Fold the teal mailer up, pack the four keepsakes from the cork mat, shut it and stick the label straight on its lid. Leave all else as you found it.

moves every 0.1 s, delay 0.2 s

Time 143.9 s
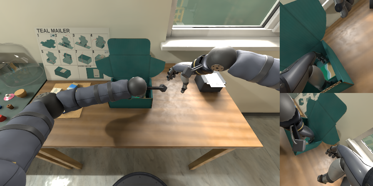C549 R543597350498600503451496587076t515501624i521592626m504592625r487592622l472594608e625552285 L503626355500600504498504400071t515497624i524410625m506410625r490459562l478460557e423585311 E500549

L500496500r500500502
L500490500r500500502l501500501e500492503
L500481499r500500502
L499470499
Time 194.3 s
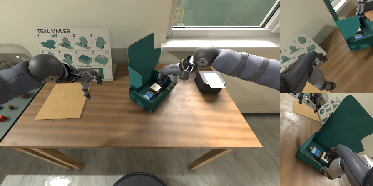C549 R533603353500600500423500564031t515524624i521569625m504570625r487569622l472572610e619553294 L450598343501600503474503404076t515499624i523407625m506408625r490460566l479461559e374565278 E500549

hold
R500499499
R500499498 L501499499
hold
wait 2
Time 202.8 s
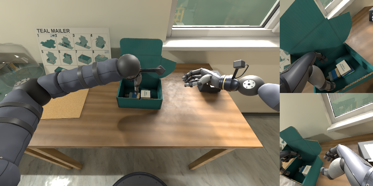C549 R556597355414550504505500600030t515525624i521569626m504569625r488569621l473571609e636565260 L498604355500600504495504400076t515499624i523407625m506408625r490460566l479461559e418572313 E500549

R495505547 L497544504e496518493
R493504548 L498536502
R490502545 L499527500
R485499536501501500500e479504533 L500519499
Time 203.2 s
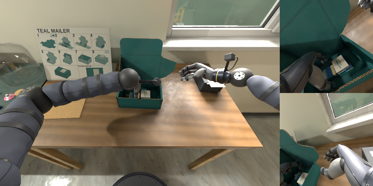C549 R554598373413550504505501600030t515525624i521569626m504569625r488569621l473571609e629572275 L497623356500600503495503400076t515499624i523407625m506408625r490460566l479461559e416580310 E500549

R479499523 L500512499
R478498509 L499511498
R482500495
R488499485 L499511499t501499501
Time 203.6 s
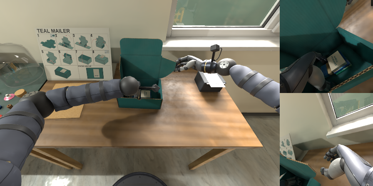C549 R547598385413550504505500600030t515525624i521569626m504569625r488569621l473571609e622573286 L497627357501600503495503400077t514500624i523407625m506408625r490460566l479461559e416582310 E500549

R494500477
R496500475t500492500i500507500m500507500r500507500l500507500 Lt501498501
R494499477t500490500
R492499483t500489500 Lt502496500
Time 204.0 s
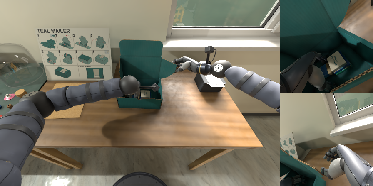C549 R542598376413550505506500600031t515525624i521570626m504571625r488571621l473573609e626570282 L497627357501600502495502400078t514501624i523407625m506408625r490460566l479461559e416582310 E500549

R490500489t501491500 Lt501495500i500502500m500501500
R488500492499500501500t501492500 Lt501491501i500504500m500504500r500500498l500500498
R486499494500500503500t501492501 Lt501489501i500505500r500500497l501500497
R482496498500500508500t502494501i500499500m500499500r500499500l500499500 Lt501491501i500502500m500503500
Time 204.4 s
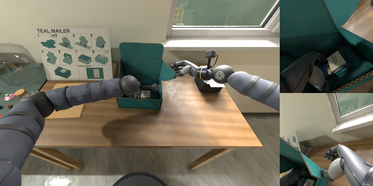C549 R539597370413550505506500600043t514519624i521576626m504576625r488576621l473578609e627568280 L497627357501600502494502400078t514501624i523408625m506408625r490460566l479461559e416582310 E500549

R477493501500500514500t502496501e493508508 Lt501493501m500500501r500500497l501499498
R474489504501499519500t502504500i500496500m500496500r500496500l500496500 Lt501495501i500498500m500499500r500500497l500500498
R473485508501499523500t502506500r500497500 Lm500498500r500499498l500500499
R477484510501500524500t502513500i500494500m500495500r500495500l500495500 Lt501496501i500498500r500499500
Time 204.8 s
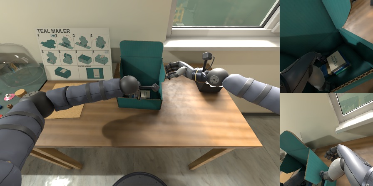C549 R531594369407536505506500600047t513513625i521575626m504575625r488575621l473577609e625573282 L497627356501600502494502400074t514500624i523411625m506411625r490460562l479460556e416582310 E500549

R482486511501501521500t501512500i500494500m500495500r500495500l500495500 Lt501498500i500498500m500497500r500500502l500500502
R488491509500501515500t501499500i500487500m500488500r500488500l500488500
R493495506500501508500i500500499m500488500r500488500l500488500 Lr500500502
R496499504500501503500t502508498i500497498m500501499r500495500l500495500 Lt502497501r500500502l500500502
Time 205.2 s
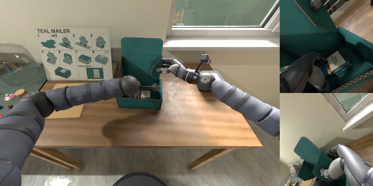C549 R521587372400505505505500600030t514524625i521569626m504569625r488569621l473571609e615593283 L497627357501600502495502400077t514501624i523409625m506409625r490459562l479460556e416582310 E500549

R497500503t502515498i500499499m500506500 Lt502496501
R497501502t502516498i500496500m500507500 Lr500500502
R497501502t501509498i500496499m500501499r500499499 Ll500500501
R497501502t500507498i499493498m500497499l500499500 Lt502495501
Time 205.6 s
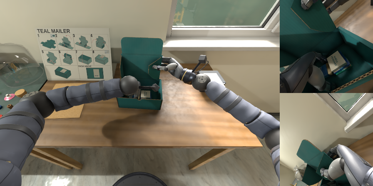C549 R520585374400500506506500600023t515529624i521565625m504568625r488562622l473564609e614594283 L497627357501600502494502400078t514501624i523408625m506408625r490459565l478460559e416582310 E500549

R498501502t500507499i499492498m500496499
R498501502t500507499 Lt503494501
R498501502t501508498i500495499m500498500
Rt501509498i500495499m500497500l500498500
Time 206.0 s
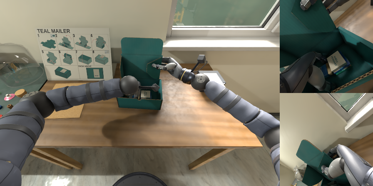C549 R519585374400500506506500600014t515533623i520559624m504565624r488561621l473563609e613594284 L497627357501600502494502400077t514501624i523408625m506408625r490459566l478460559e416582310 E500549

Rt501509498i500494499m500497500 L499510499t503493501
Rt500509497i500494498m500497499l500498500
Rt500510497i500492497m500497499r500499500l500497500
Rt501511496i500491497m500497499
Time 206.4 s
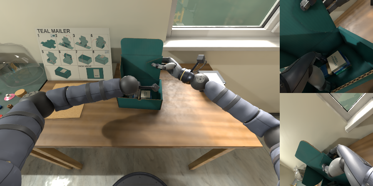C549 R519585374400500506506500600007t515537623i521557624m504561624r488561621l473561609e613594284 L497627356501600502494502400077t514500624i523408625m506407625r490459566l478460559e416582310 E500549

Rt501512496m500497500 Lt503493501
Rt501513496i499490497r500499500 Lt503492501
Rt501514495i499489496m500498500l499499500 Lt503492502
R499501502t501516494i499487495m500497499r500499500l499498500
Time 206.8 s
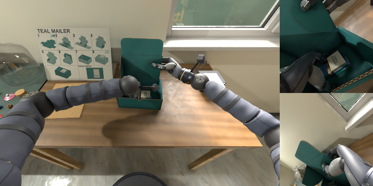C549 R519585374400500506506500600005t515538623i521557624m504558624r488560621l473558609e613594284 L497627356501600502494502400077t514500624i523408625m506407625r490459566l478460559e416582310 E500549

R499502503t502518493i500486494m500496498r500499500
Rt502519493m500496499r500498500 Lt504492501
Rt502520492i499485494m500496499
R499501503t501521491i498484494l500499500
Rt501523490i498483493m500495498r500498500 Lt504492500
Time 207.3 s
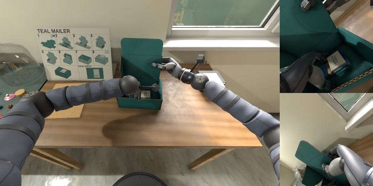C549 R519586374400500506506500600004t515538623i522556624m504557624r488558621l472557609e613594284 L497627356501600502494502400076t514499625i523408625m506407625r490459566l478460559e416582310 E500549

hold
Rt502525489i499481492m500494498r500498499l500499500 L499509500
Rt503527488r500497499 L499500500
Rt503528487i500480491m501493497l500499500 L499488499t503491500i500504500m500504500
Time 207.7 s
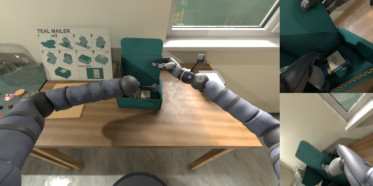C549 R519585375400500506506500600003t515538623i519556625m504556624r488557621l472556609e613594285 L497627356501600501494502400076t514499624i523408625m506407625r490459566l478460559e416582310 E500549

L501470498t500488500i500512500m500512500
L502456495t498497500m500512500e501478508
L504449493t498496500i500505500m500506500e503473510
Rt500528487l501498500 L505445494t499498500i500504500m500504500e506472510
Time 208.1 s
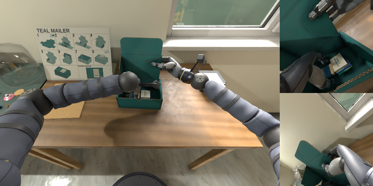C549 R519586374400500506506500600003t516538623i524555625m505556624r487556621l472555609e613594284 L497616354500600503495503400055t516487625i523418625m506417625r490459566l478460559e416577311 E500549

L506444496499501500500t500493500e511471510
L507445498t500499500e512471509
L508446499498500500500t500491499i500505500m500505500e516470509
L509445499497500501500t499501500i501500500m500501500e516467508
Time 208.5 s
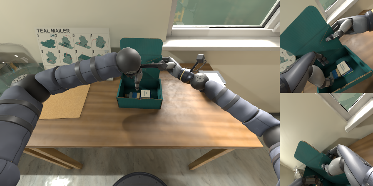C549 R519586374400500506506500600003t516538624i524555625m505556624r487556621l473555610e613594284 L500589353501600503494503400047t516484625i523422625m506421625r490459566l478460559e420565315 E500549

Re499500499 L509445499497501501500i500499500e514456505
L509446500497501500500e512449502
R500500499 L509448505i500499500e514452499
L510450513498500500500t500501500e517458497
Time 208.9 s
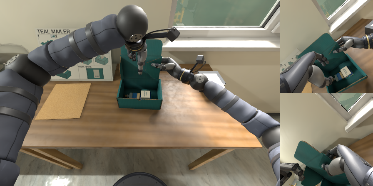C549 R519586374400500506506500600003t516538624i524555625m505556624r487556621l473555610e613594284 L504566353500600498493498400047t515484625i523422625m506422625r490459566l478460559e426547318 E500549

L510458524497500500500e520462496
L510467534497500500500e523470496
L509480544e527483499
Ri495480491l502498499 L508492550499501500500e530493500
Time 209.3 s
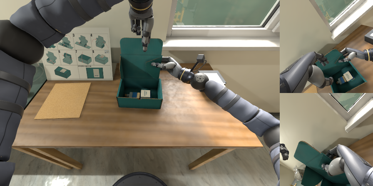C549 R519586374400500506506500600003t516537624i524555625m505556624r487556621l473555610e613594284 L508549362499600494493494400047t515484625i524422625m506422625r490459566l478460559e435530316 E500549

L506501551
L505508548
L504518536
L502526522
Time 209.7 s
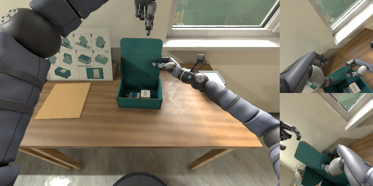C549 R519586374400500506506500600003t516538624i522555625m505556624r487556621l473555609e613594284 L511548383499600492492492401047t515484625i524422625m506422625r490459566l478460559e450528316 E500549

L500527504503500500500
R499501500500500500500 L499522489
L497515479
L497509474499500500500
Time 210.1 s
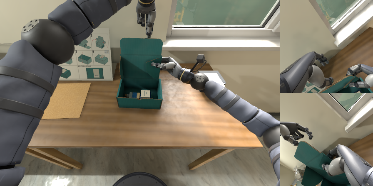C549 R519586374400500506506500600003t516537624i522555625m505556624r487556621l473554609e613594284 L511558386499600495492495400047t515484625i524422625m506422625r490459566l478460559e448535318 E500549

L498511475496500500500e484503500
L499515479493500500500t500503500
Ri498484492l500497499 L499519483491500501500
L499523485491500501500t500507500
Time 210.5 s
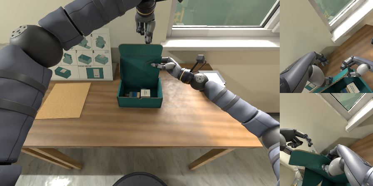C549 R518585374400500505505500600003t514535624i522552625m505555624r487556621l473557610e613595284 L511563375499599489492489401042t515479624i524422625m506422625r490459566l478460559e441536319 E500549

L499526490490500501500t500508500
L499526494490500501500t500509500
L500524498491500501500
L500522500491500501500t500508501
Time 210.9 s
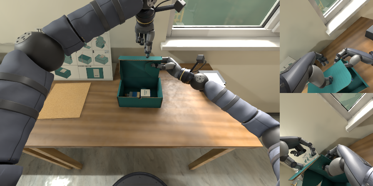C549 R518585374400500505505500600003t514535624i524552625m505555624r487556621l473557610e613595284 L510573370498597475493475404047t515484624i524422625m506422625r490459566l478460559e441541320 E500549

L500520502491500501500
Rt502531486i495484491r501497499l500496499 L500517503491500501500m500499500
L501515504491500500500t500500501
L501512504491500500500t500498500
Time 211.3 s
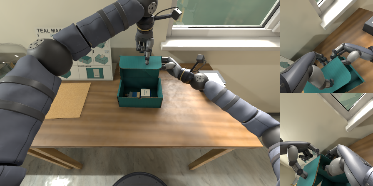C549 R518585374400500505505500600003t515535624i525552624m505555624r488556621l473557610e613594284 L510580370497592461493461408054t515491624i524422625m506421625r490459566l478460559e446545320 E500549

L500508503494500501500t500496500
Rt503531486i494483491l501496499 L500505501t500495500
L500503501500500500500t501494500r500501501
L500503501t501496500i500502500m500501500
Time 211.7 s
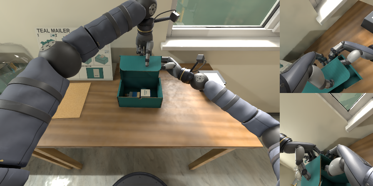C549 R518585374400500505505500600003t515536624i525552624m505555624r488556621l473556610e613594284 L510582371497589455494455411054t515491625i524422625m506421625r490459565l478460559e450546320 E500549

L500503501500500500500t501492500i500504500m500503500r500500499l501500499
Lm500504499l501500498
Lt500491499i500504499r500500498
Ll500500498
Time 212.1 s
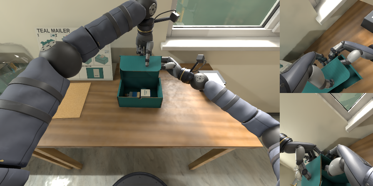C549 R518585374400500505505500600003t515536624i523553624m505555624r488556621l473556610e613595284 L510582371496589454493454411051t515490625i524423626m506423625r490459564l479460558e450546320 E500549

Lr500500498
hold
Li499503500m500501500l500500499
Lt501494500r499499498l500499498
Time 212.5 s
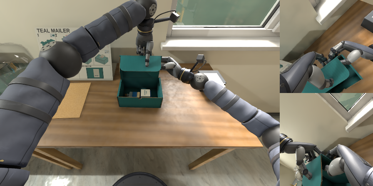C549 R518585374400500506506500600003t515536624i523553624m505555624r488556621l473556610e613594284 L510582371497589455493454411049t515488624i524424625m506424624r490459562l479460556e450546320 E500549

Lt501495500
L500502500501499500500i500504500r500499497l500499498
Rt503527488r500498499 L500502498504497500500l500500498
Rt501513496i498493497m500498499r500499500l500498499 L500503497505497500500r500499498
Rt500499500i500501500m500501500r500501500l500501500 L500503497503498500500
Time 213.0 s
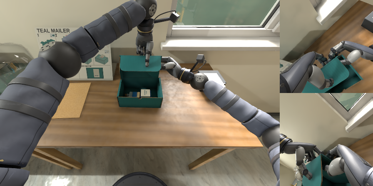C549 R518585374400500505505500600003t515536624i523553624m505555624r488556621l473556610e613594284 L510582370498590457495457410049t514488624i524424625m506424625r490458559l478459554e448546320 E500549

R502501501t500499500i500502500m500502500r500502500l500502500 L500503498502499500500t501498500i499502500m500501500
R503501501500500500500t500501499i500501500m500501500r500501500l500501500 L500503499501499500500t502499500m500500501r500501501l501500501
R503500499500499500500t500502499i501502500m500502500r500502500l500501500 Lt502500500r500501502
R504500498t500499499i501504500m500504500r500504500l500504500 L500502500i500501500l501500502
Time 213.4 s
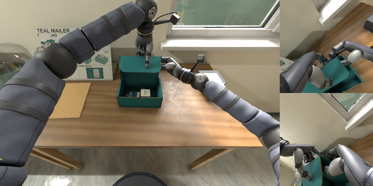C549 R519586374400500505505500600009t515531625i523554624m505556624r488557621l473557610e613595284 L510582370499592461497461408048t514487624i524424625m506424625r490458558l478459553e446547320 E500549

R506501498500499500500t500495500i500510501m500508501r500508500l499511500 Lr500500502
R506501498t500499500i498506501m500503501r500503500l500506500 Lr500500502l500501502
R510501498500499500500t500498500i498506501m500504502r500504501l500506500 Lm500500499
R516500499500499500500i498503500m500503501 Lt503496500
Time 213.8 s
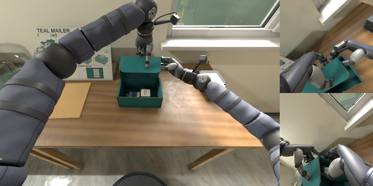C549 R522586373400500504504500600020t515527625i523562625m505562625r488563621l473566610e613596282 L510582369499592460497460408050t514489624i524424626m506424626r490459561l479460555e446547320 E500549

R524501498t500501499i499503500 Li500502499m500501499
R530502495500501500500r500502500 Lt502493500m500502500r500500499l500499499
R532507488499504498500t500493500i500510500m500509500r500509500l499509499 Li500503500r500500498l501499498
R531513479499506495500t500485500i500516500m500514500r500513500l500515500 Lt502492500
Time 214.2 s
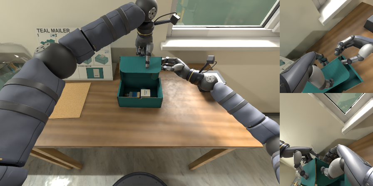C549 R531587372400500504504500600023t515527624i521565625m504565625r488565622l473568610e616598276 L510583369499592460497460408050t515489624i524425625m506424625r490459561l478460556e446547320 E500549

R522519472499509494500m500515500l500514500
R509523468498511493500i500508500r500509500 Lr500499499l500500499
R500526467498510493500e527455486 Lt502495500i499501500
R498525470499510494500e518462493 L500502500502500500500t503496500m500499500
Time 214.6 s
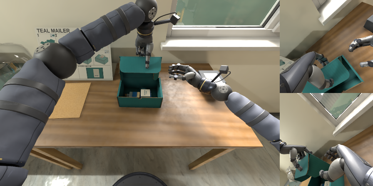C549 R540596359402511519519501598053t515513624i521581625m504581625r488580622l473583610e628589264 L510583369499592460497460408049t514489624i524425626m506425625r490458559l479460554e446547320 E500549

R496527473498510494500e509476498 L500503499503500500500t502497500r500501501l500500501
R492528473498510493500e504490499 L500504495506500500500t503493500i500502500m500501500
R488530471498511492500e499502501 L500505491511500500500
R484527476498510493500 L499506487516499499500e475503499
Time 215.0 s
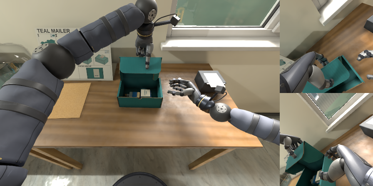C549 R538608347408521534535501594054t515512624i521581625m504582625r488582622l473583610e633577261 L510583368498594467497467406050t515490624i523425626m506424625r490459560l478460554e443548320 E500549

R480520486498507495500 L500509484520499499500r500500501e474504498
R481513497499504497500 L500511483521500499500i500502499l501500501e475504497
R487507505 L500513484521500499500r500500501e479506497
R493503508 L500514485521500500500t502492500
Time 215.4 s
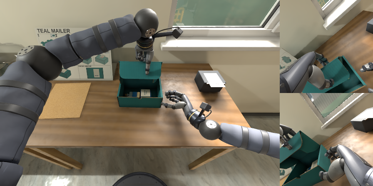C549 R532616342413527542543500590054t515512624i521581625m504582625r488582622l473583610e630583266 L510586362500600491497491400049t515490624i523425626m506425625r490459560l478460555e432549320 E500549

L500515485521500500500r500500501
R500500502 L500515486521500499500
L499516487520500499500
L500517488520500500500t500494500l500501501
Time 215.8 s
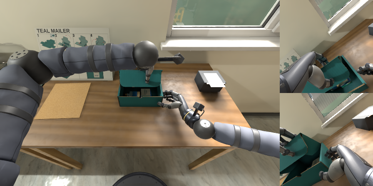C549 R530617344413528542543500590054t515512624i521581625m504582625r488582622l473583610e628585267 L510592356501597525497525403048t516488624i524425625m506425625r490459561l479460555e427552319 E500549

R500500501 L500518489520500500500
L500517490519500499500t500492499i500505499m500504499e505511501
L500516492517500499500i500505500
L500512494513500500500t499492499
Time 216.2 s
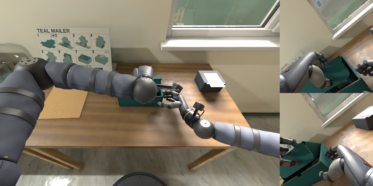C549 R530617344413528542543500590054t515512624i521581625m504582625r488582622l473583610e628585267 L509598351502586551497551414047t516487624i524425625m506425625r490459561l479461556e428558319 E500549

L500508497508500500500
L500504499504500500500
hold
hold
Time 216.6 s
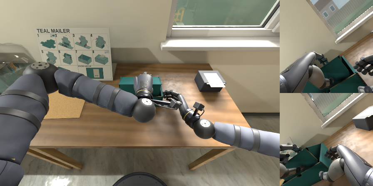C549 R530617344413528542543500590054t515512624i521581625m504582625r488582622l473583610e628585267 L509601350502580559498560420046t516487624i524425626m506425625r490459562l479461556e431561319 E500549

Ll500499499
hold
R500500499 Lr500500499
Lt499493500
hold
R500499500
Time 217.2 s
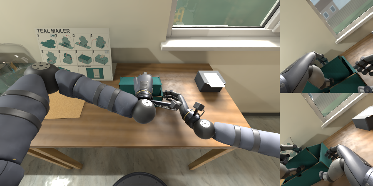C549 R530617344413527542543500590054t515512624i521581625m504582625r488582622l473583610e628585267 L510601350502580560498560420047t515487624i524425626m506425625r490459561l478460555e431561319 E500549

Ll501500499
Lr499500499
L500499502494499500500
L500496502484498500500
L500495500480499500500t500497500i500502500m500501500e495493499
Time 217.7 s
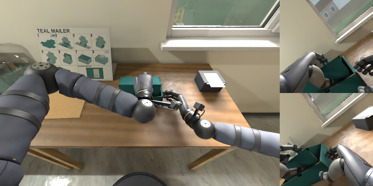C549 R530616344413528542543500590054t515512624i521581625m504582625r488582622l473583610e628585267 L510601350502581559498559419046t515487625i524425626m506425625r490459560l479460554e430561319 E500549

L500496498483499500500t501502500i500499500m500499500r501500500e496492500
L500498496488500500500t501503500i500498500m500498500
L500500495492500501500t501504500i500497500m500498500
L500500494495500501500t500505500i500496500m500497500
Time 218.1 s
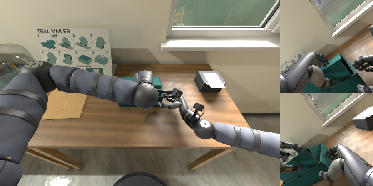C549 R530616344413528542543500590054t515512624i521581625m504582625r488582622l473583610e629585267 L510599349501593537500537407048t515487625i524424626m506424625r490459560l479460554e429558319 E500549

R500500500 L500501493495500500500t500506500i500491500m500493500r500500502l500500502
L500502494494500500500t500502500i499492500m500493500r499500503
L500502495493500500500t500499500i499497499m500497500r499501505l500501505
L500505495492500500500t500495500i500503500m500503500
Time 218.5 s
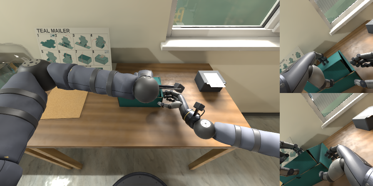C549 R530616344413528542543500590054t515512624i521581625m504582625r488582622l473583610e628584267 L510599346500596528499528404061t515493625i524416626m506416625r491459561l479460555e429558319 E500549

L500507496490500500500t500492500i500507500m500507500r500500501l500501501
L500509497489500500500r500500499l500500499
L500509498490500500500t500494500i500505500m500507500r500499498l500500498
L500509499492500500500t500493499i500505499m500507499r500500498l501499498
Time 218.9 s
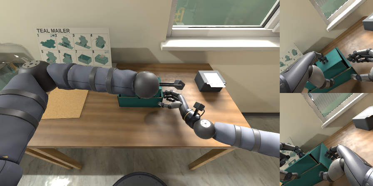C549 R530616344413528542543500590054t515512624i521581625m504582625r488582622l473583610e629584267 L510602344500599514499514401053t515486625i524419626m506417625r490460564l478461558e428560318 E500549

L500509500494500500500t500502500i500499500m500502500r500500502l501500502
R502499499 L500508500i500498500r500500502l500500502
R504498498 L499506500498500500500i500497500r500500502
R511493497 L499504500i500498500m500498500r500500501l500500501
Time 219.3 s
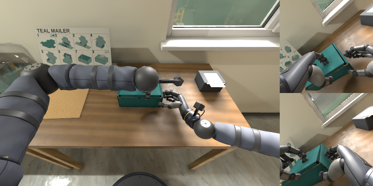C549 R530616344413528542543500590054t515512624i521581625m504582625r488582622l473583610e629584267 L510605343500600505499505400047t515483624i524421625m506421625r490460564l479461558e428562318 E500549

R518487498 Li500499500
R525480501 L499496500e499496500
R530474505 L498490499e498492500
R527474506 L491482498e490489499
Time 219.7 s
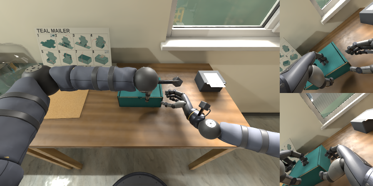C549 R536612343413528542543500590054t515512624i521581625m504582625r488582622l473583610e633577262 L509607343500600504499504400052t515486625i524419625m506419625r490460566l479461560e428562318 E500549

R520480505 L482476496e482488497
R511488503 L474472494e475484495
R505494502 L469471492
L473477493500500500500
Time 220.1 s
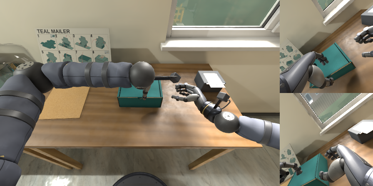C549 R547602345413528542543500590054t515512624i521581625m504582625r488582622l473583610e637569256 L502596342500600504499504400052t515486625i524419625m506419625r490460566l479461560e421556317 E500549

L484486496
L494495498
L499499500
hold
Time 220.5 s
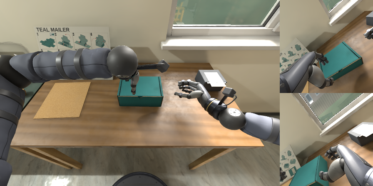C549 R547600346413528542543500590054t515512624i521581625m504582625r488582622l473583610e637568256 L495588339500600504499504400052t515486625i524419625m506419625r490460566l479461560e414552314 E500549

hold
hold
Rt500499501i500502501
Rt500493501i500508501m500504500r500493498l500498500
Rt500485501i501513501m501513501r501472486l502481497
